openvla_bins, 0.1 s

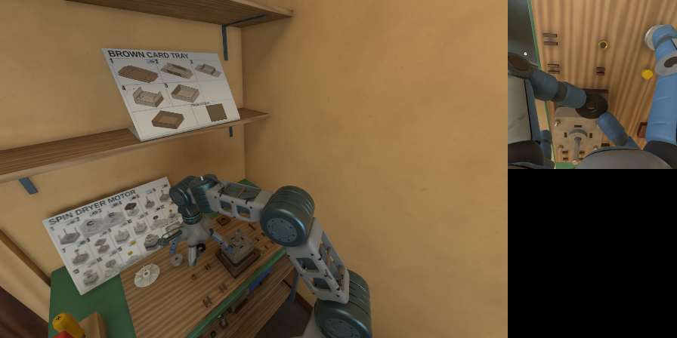R -188 288 632, -1 87 50, -1 -50 87, 26, tips 0 -22 127, 98 0 155, 0 23 127, -104 0 153. Base. Camera 728, 0 -87 -50

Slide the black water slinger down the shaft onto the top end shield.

144 120 135 128 128 128 19 128 128 128 128 128 128 128 128 128 129 128 129 128 128 128
